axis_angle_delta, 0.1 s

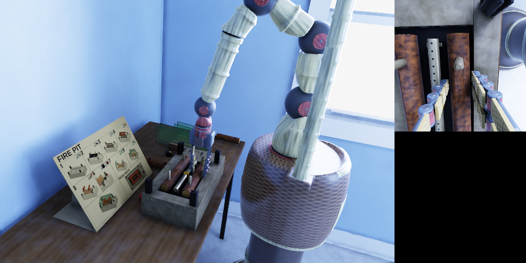R 365 122 125, 0 0 -100, -99 -16 0, 40. Base. Camera -61 1087 793, 38 -82 -43, -89 -45 8

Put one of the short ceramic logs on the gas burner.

position: 0.0 -0.2 2.5
